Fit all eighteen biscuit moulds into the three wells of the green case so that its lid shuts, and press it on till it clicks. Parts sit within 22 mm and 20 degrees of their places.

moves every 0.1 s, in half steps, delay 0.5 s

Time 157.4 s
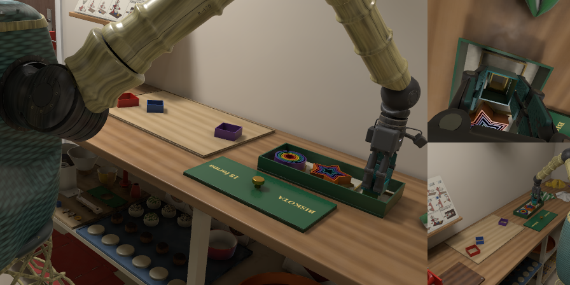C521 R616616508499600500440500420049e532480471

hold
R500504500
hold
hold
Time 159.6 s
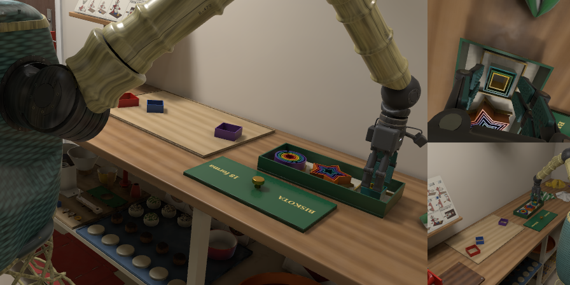C521 R616613508500600501440500420061e532479471

R417492570500512503500e452474548
R416492572501512501500e453476544
R416492572500512500500e449478548
R416492572500510500500e449480551
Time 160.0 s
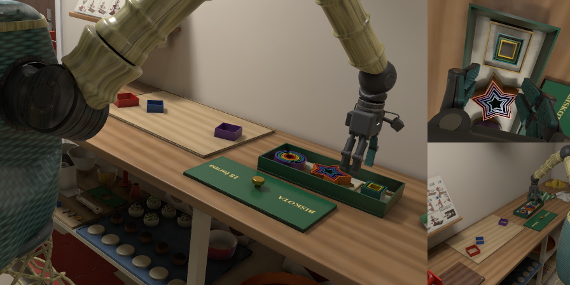C521 R603609519501600500435501424073e523472478

R416494572501510501500
R417496570501512501500
R416496572501512501500
R416496572501512501500
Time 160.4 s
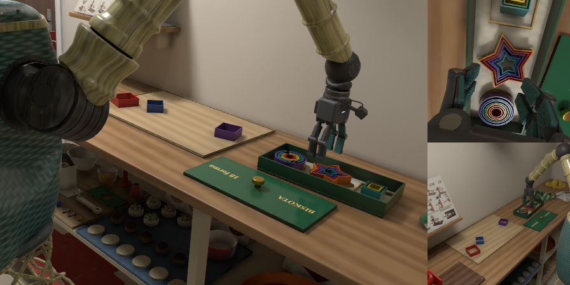C521 R583608536501600500427501431074e509465493

R417496573501510501500e445494547
R417498570499510501500e445496544
R417498570500512500500e443496545
R417498573501512501500e439498547
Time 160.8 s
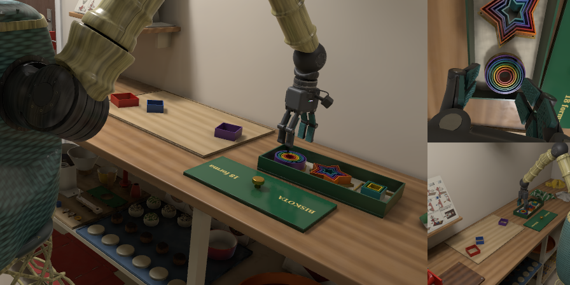C521 R565607552501600500422501438073e497461505

R417498570501510501500e440500545
R417498570501510501500e439502541
R417498570501512501500e437504540
R417498570500512500500e437508540
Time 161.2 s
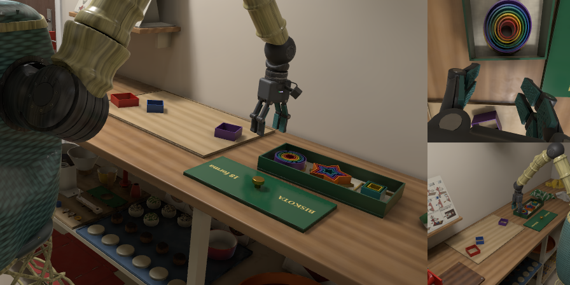C521 R549607565501600500417500444073e487460513

R418498571500510500500e437508540
R416498572501510501500
R417500570501510501500
R417500570501512501500
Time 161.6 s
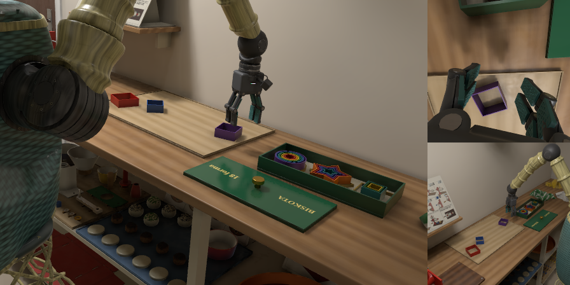C521 R531606581501600500413501451074e473460524

R416500572501512501500e443518531
R416500572500512500500e464514521
R417502570500510500500e482512516
R418502571501510501500e499510513
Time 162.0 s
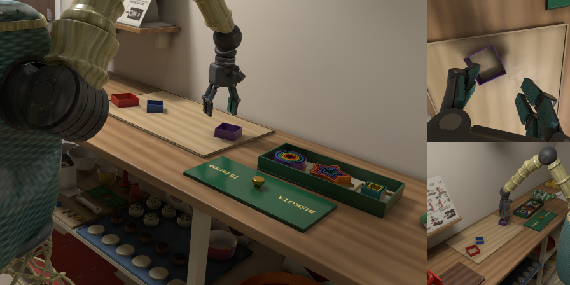C521 R513606596501600500409501459074e458462533

R418504571501512501500e502512516
R417504570501512501500e505516518
R418506569501510501500e508518521
R418506571501512501500e505522524
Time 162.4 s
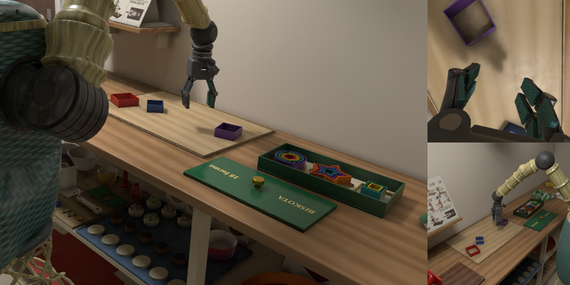C521 R493606613501600500405501468073e444466540

R423506567501512501500e499526527
R425508561500510500500e502526527
R442510550500508500500e501524525
R460516534501508501500e503522523
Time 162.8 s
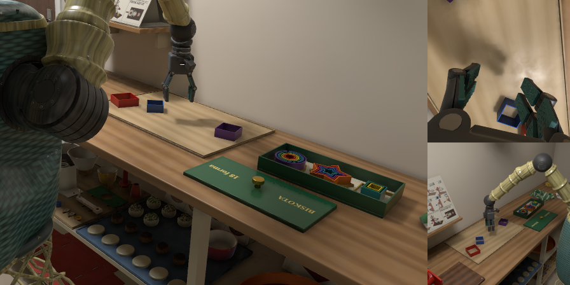C521 R475608629501600500403501476074e444470544

R481512517e506512511
hold
hold
hold
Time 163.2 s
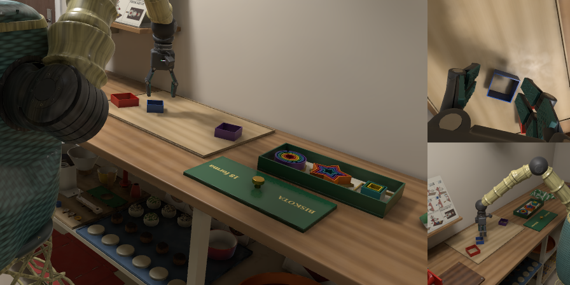C521 R461609641501600500401501483074e444474549

hold
hold
hold
R501500499
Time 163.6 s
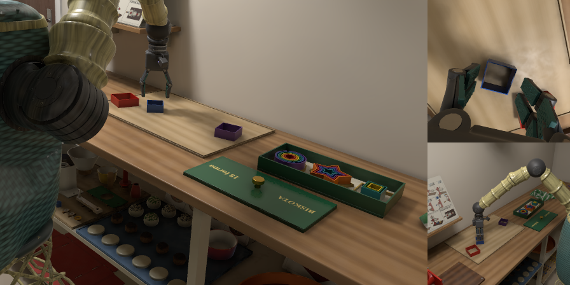C521 R457611644500600500401500486074e444477552

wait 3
R501532501
R501560501
R500556503
R501530501
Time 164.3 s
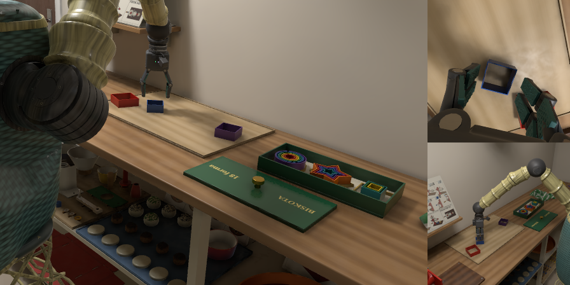C521 R458611644500600500401500485074e444477552

R499510499
hold
hold
R500500500500500500482
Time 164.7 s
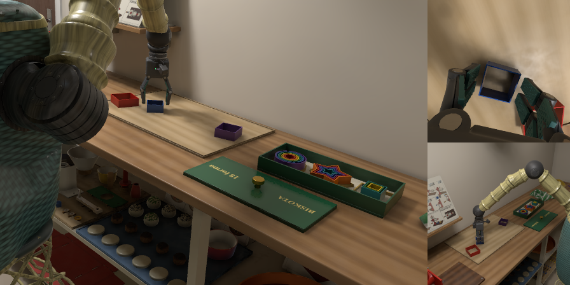C521 R458619644500600500401500485074e445480555

hold
hold
R500500500500500500494
hold
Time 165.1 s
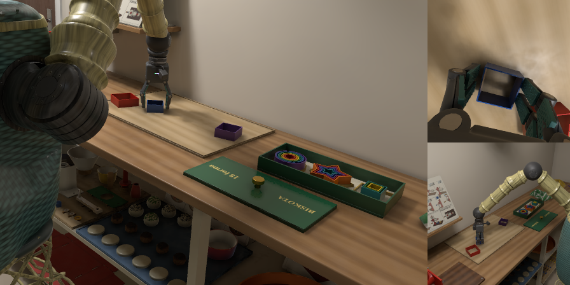C521 R458622644500600500401500485073e445482557

hold
R500482500
R500464500
R499448499e504476479
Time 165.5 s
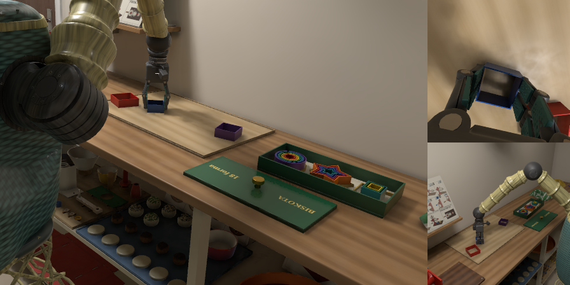C521 R458622644500600500401500485059e445482557

R500442497
R517452485499496501500
R535468472499492501500
R555482453500490500500
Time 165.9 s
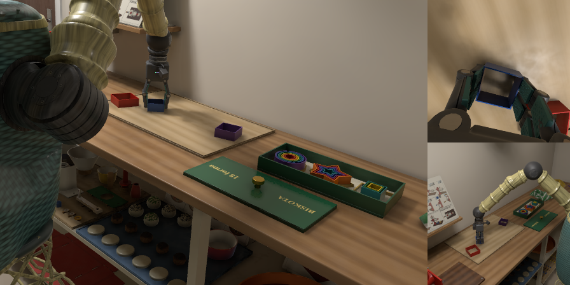C521 R458618644500600500401500485059e444480555

R572490439500490500500e553470459
R580492430500488500500e562470454
R583492427499488499500e561474453
R584492428499490499500
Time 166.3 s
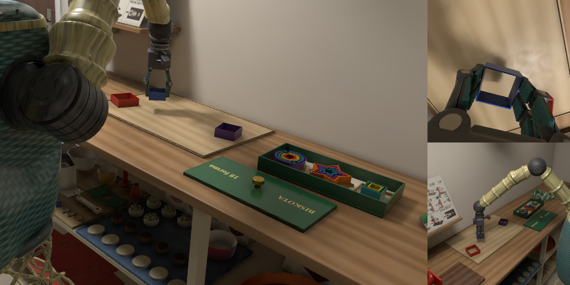C521 R460609642500600500401500483059e445475551

R584494428499490499500
R583496427499488499500
R583496427499488499500e562482449
R582496429500490500500
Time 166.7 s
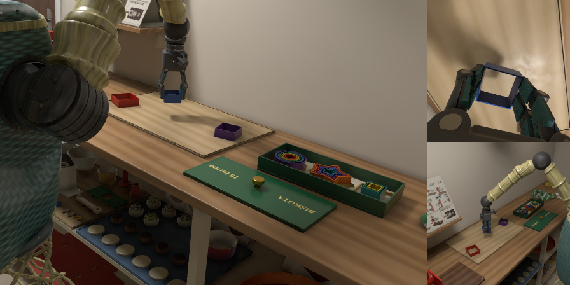C521 R476607629500600501403500475059e456469542

R584496428500490500500
R584496428499488499500e557492446
R582496429499488499500e558494445
R583498427499490499500e557496443
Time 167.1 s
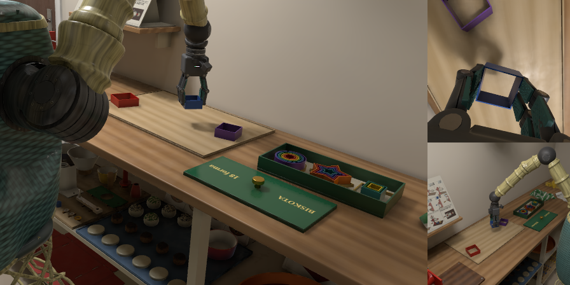C521 R494605613500600501406500467059e468464531

R584498428499490499500
R582500429499488499500
R583500430500488500500
R584498428500490500500e555506436
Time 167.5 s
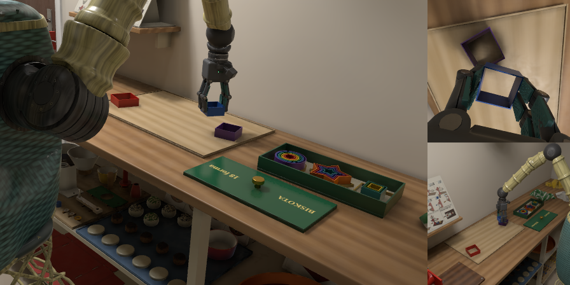C521 R512605598500600501409500459059e483461519

R584500428499490499500e553508435
R583500427499488499500
R582498429499488499500
R582498429499488499500e544512437
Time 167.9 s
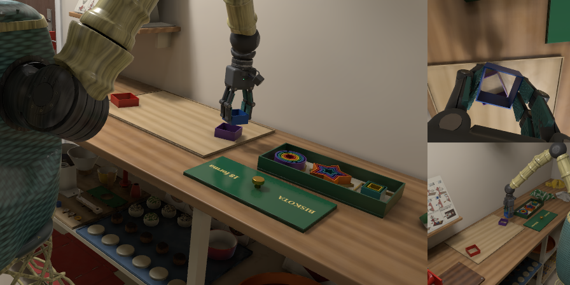C521 R530605582500600500412500452059e495461507

R583498430499490499500e545516435
R584500428499490499500
R583500430500490500500
R583500430499488499500e538522437
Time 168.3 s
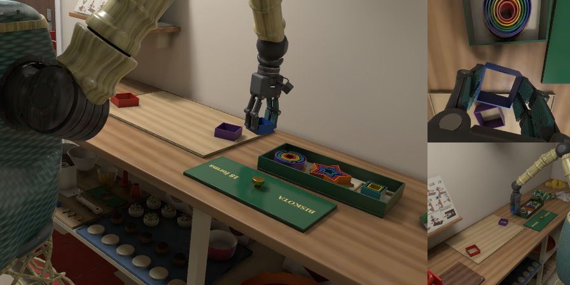C521 R550605565500600500418500443059e509463489

R582502429499488499500e538524437
R584502428499490499500e535526440
R582504429499490499500e532528443
R582504429499488499500e532530443
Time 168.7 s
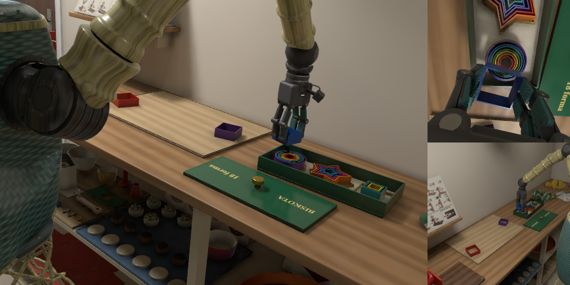C521 R566605551500600500422500438059e516466478

R583504427500488497500e533532445
R583506430501490499500e530534448
R582506431500490500500e528536453
R576506434499488499500e521526475
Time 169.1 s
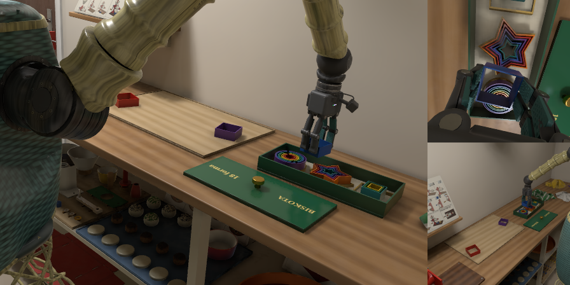C521 R586606534499600500428500431059e527473460

R565506443499488499500e514516494
R546510461499492499500
R526512475499494499500
R511506488
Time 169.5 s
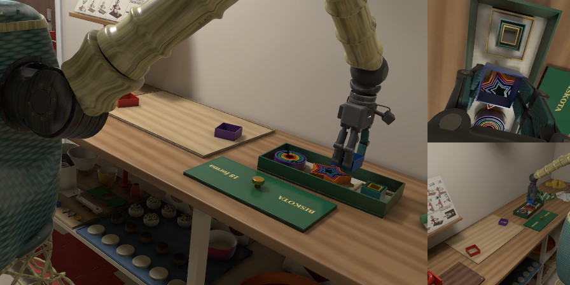C521 R604607518499600501434500425059e534481448

hold
hold
hold
hold
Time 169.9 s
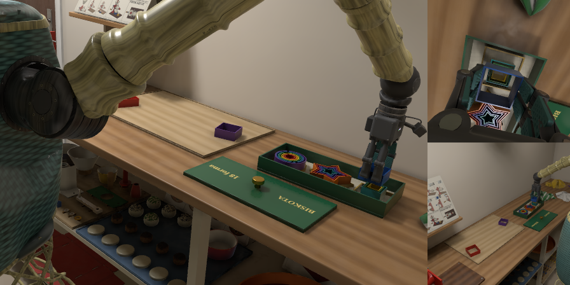C521 R615609509499600500439500421059e536484446

hold
R499500501
R499500501
hold
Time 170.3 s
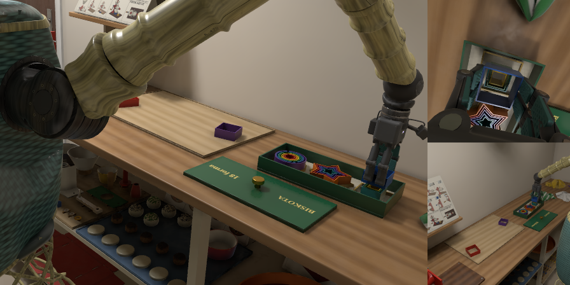C521 R616610508500600500440500420059e537485446

hold
hold
hold
R497518500
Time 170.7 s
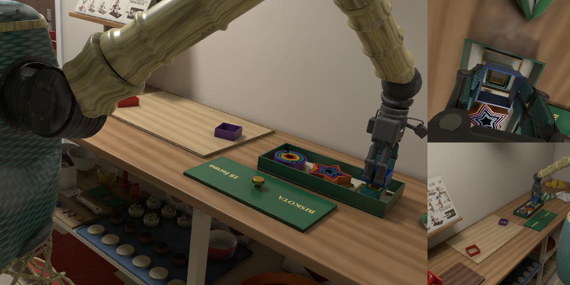C521 R616610508500600500440500420059e537485446

R499538499
R500544500
R500538500e514518502
R499528501
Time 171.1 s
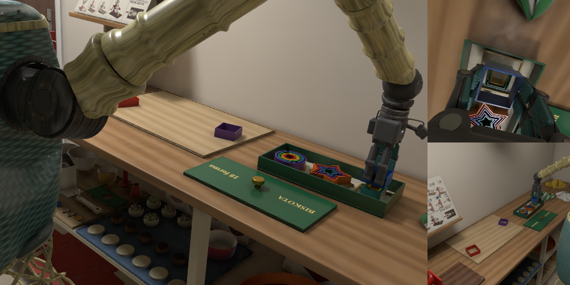C521 R616610508500600500440500420059e537485446

R496520502
R496510502
R496504502501500499513
hold
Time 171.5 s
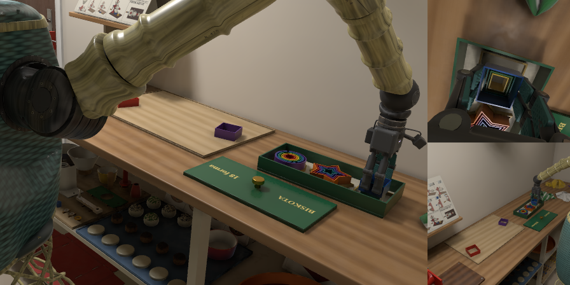C521 R616618508500600500440500420059e540489448

hold
hold
hold
hold
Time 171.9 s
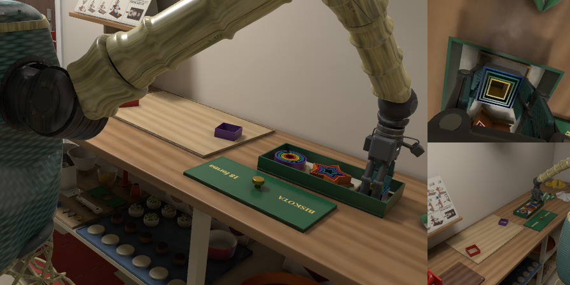C521 R616621508500600500440500420059e541490449

hold
R499466501
R494436503e479472491
R481436515e477470495
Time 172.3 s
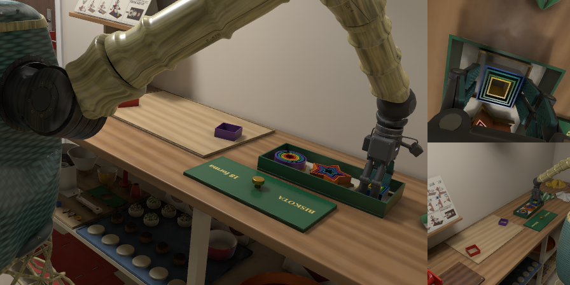C521 R616621508500600501440501420072e541490448

R463458531497496500512e482476508
R446476554497494500500
R430484568500494500500
R421486574500494500500e481476537
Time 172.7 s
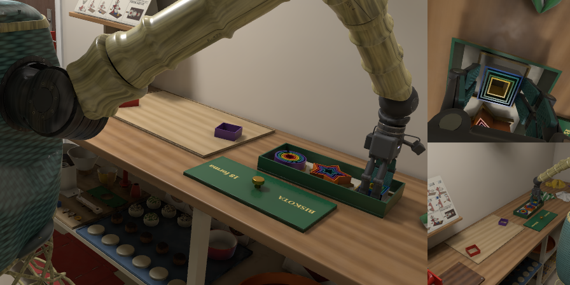C521 R616618508500600501440501420072e541489448

R420488576500494500500e481480537
R421492574500494500500e483482541
R424496574501494501500e481482543
R424498574501494501500e480482547
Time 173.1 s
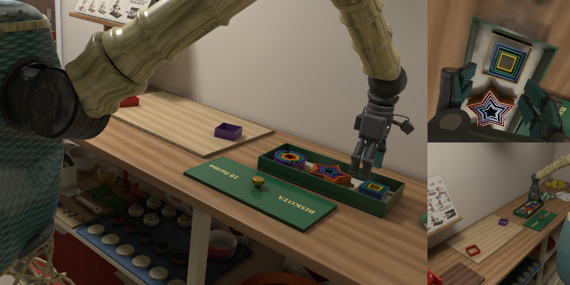C521 R608610516500600500442500419084e535482450

R421498574501494501500e479484549
R419496577501494501500e477484550
R419494577501494501500e476484554
R421498574501494501500e476486554
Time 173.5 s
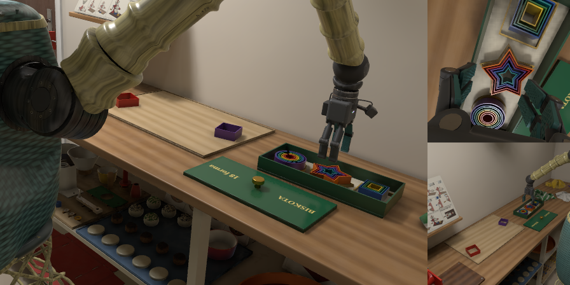C521 R590607533501600500446500416084e530476459

R423498576501494501500e475490553
R420498576500494500500e473492557
R420498576500496500500e473492557
R420500576501494501500
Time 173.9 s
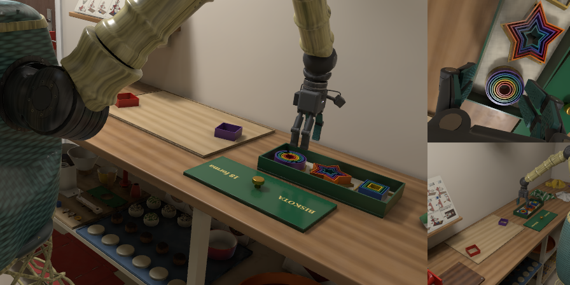C521 R571607551501600500450500413084e523471474

R421504577501494501500
R423506576501494501500e470500560
R420506576501494501500e472504559
R423508573501494501500e472506559
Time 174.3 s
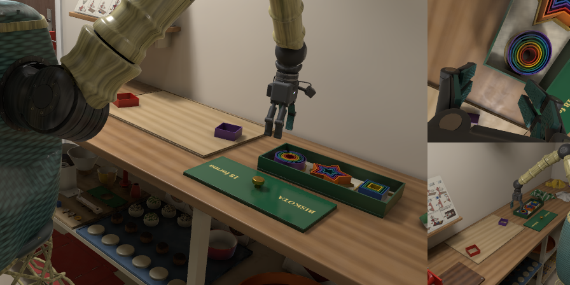C521 R557607565501600500453500412084e518469484

R431510567500494500500e473506557
R446514554500496500500
R463516536501496501500
R482512516
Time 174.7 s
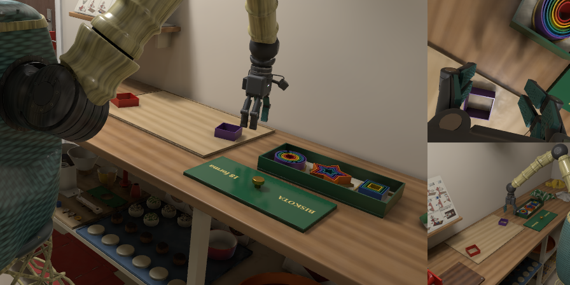C521 R538608584500600500458500409084e509468501

hold
hold
hold
hold
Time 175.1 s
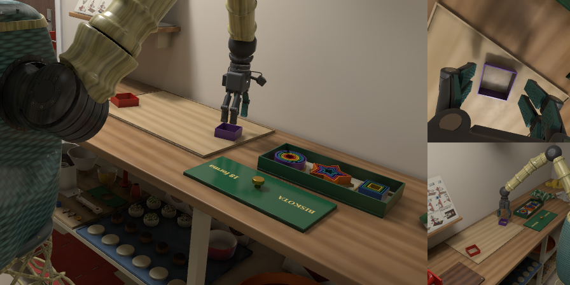C521 R526611595500600499461499408084e504469512

hold
hold
R501500499
hold
hold
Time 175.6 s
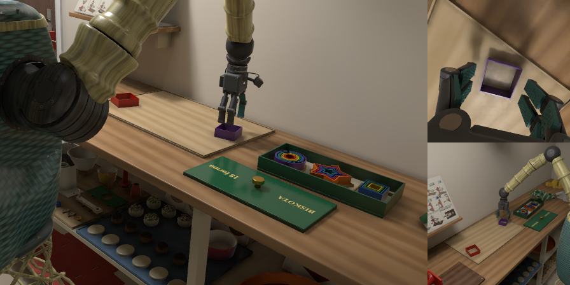C521 R525612596500600500461500408084e504470513

hold
R496530499
R493556496
R494554497e509522525
R500528500e507514513
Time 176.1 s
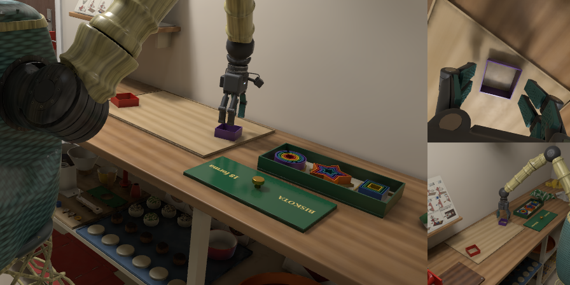C521 R525612596500600500461500408084e505470512

R499510499e503506506
Re499502501
R499500501
R500500500500500500481
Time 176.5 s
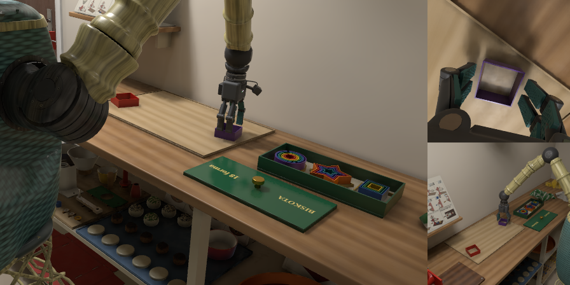C521 R524620595500600500461500408084e505472516

hold
hold
hold
hold
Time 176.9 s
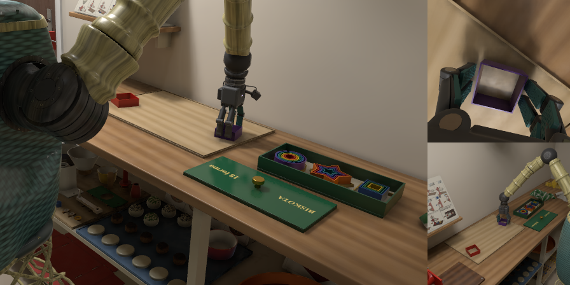C521 R524622595500600500461500408084e506474518

R500500500500500500495
hold
hold
R500482500
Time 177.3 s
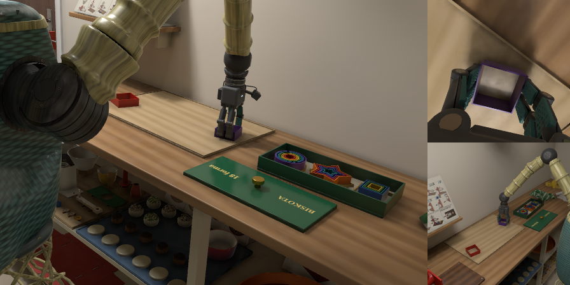C521 R524622595500600500461500408068e506474518

R500464500
R499448499
R500442497e493474466
R514450485500502500500e502478460
R532466469500504500500e510484457
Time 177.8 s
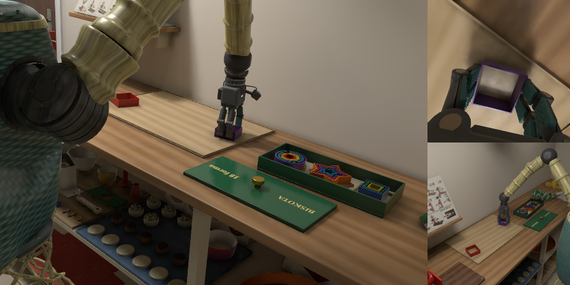C521 R524622595500600500461500408068e506474517

R552480451500504500500e523492450
R570486434499506499500e530494440
R577490424500506500500
R579492423500506500500
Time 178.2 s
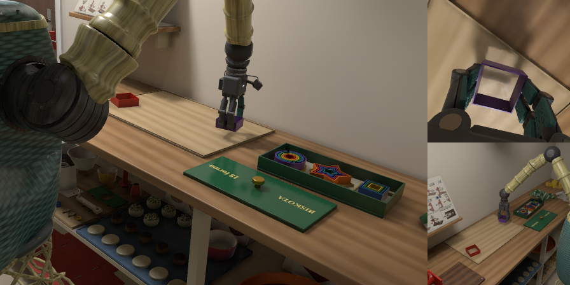C521 R525612595500600500461500408068e504470512

R580494422499506499500e531502438
R581494423499506499500
R580496424499506499500
R581498423499506499500e528508441
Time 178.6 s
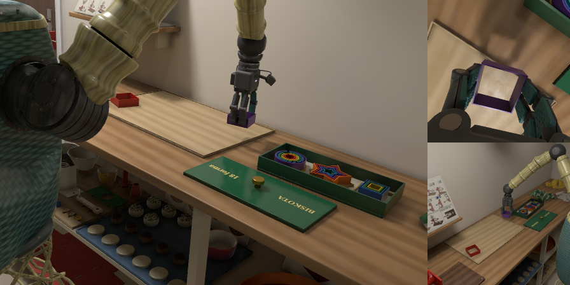C521 R535607585500600500458500409068e509467501

R579498423499506499500e530512440
R580498424499506499500e527514443
R581500423499506499500
R579500423499506499500
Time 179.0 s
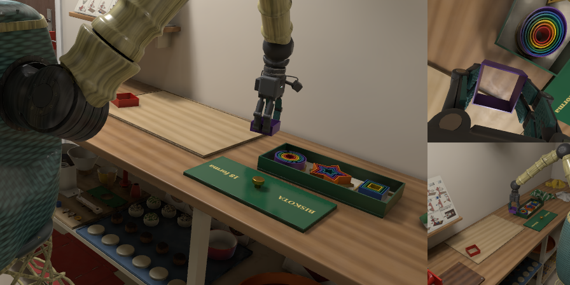C521 R552605569500600501454501411068e516468486

R580500424499506499500e524518448
R581500423499506499500e527522446
R581504423500506500500e526524450
R580504424500506500500e524524454
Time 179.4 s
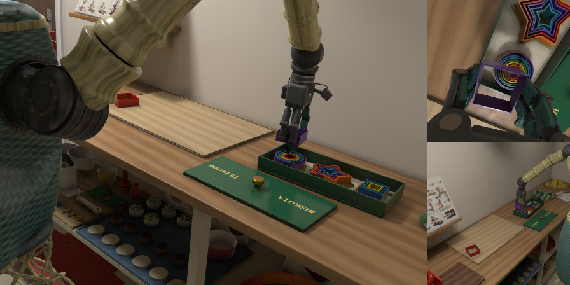C521 R570605552500600501450501413068e522470472

R577506424499506499500e523526458
R577508424499506499500e523528461
R573510432499506499500e523528467
R566510439499506499500e521526473
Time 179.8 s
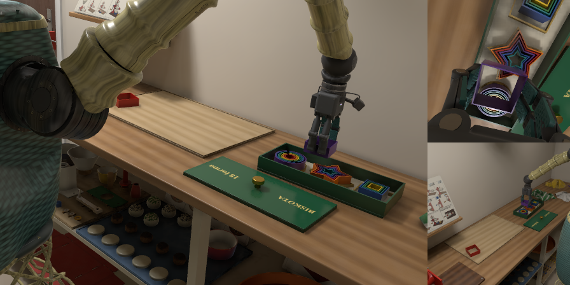C521 R590605533500600501446500416068e529476457

R547514456e517522483
R528516471499502499500
R511508488
hold
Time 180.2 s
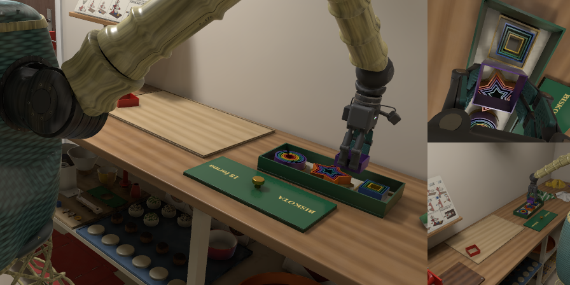C521 R605607519499600501443500418068e534481450

hold
hold
hold
hold
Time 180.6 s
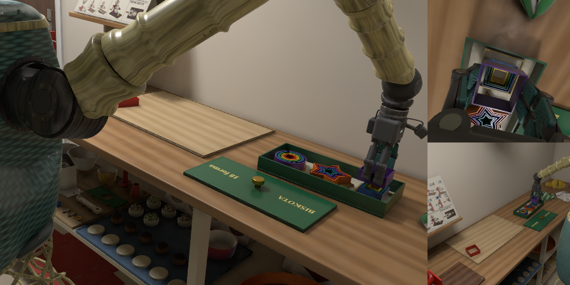C521 R616610508499600500440500420068e538486446

R496498502
R496498502
hold
hold
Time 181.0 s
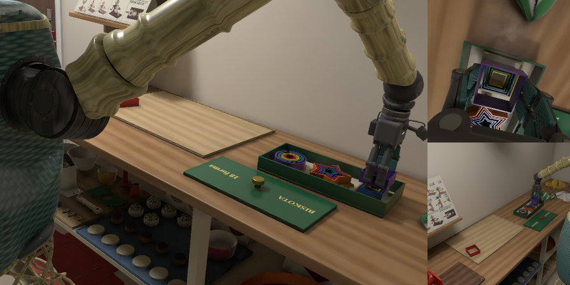C521 R616610508500600500440500420068e537485446

hold
R499500501
R499508499
R500520497500502500500
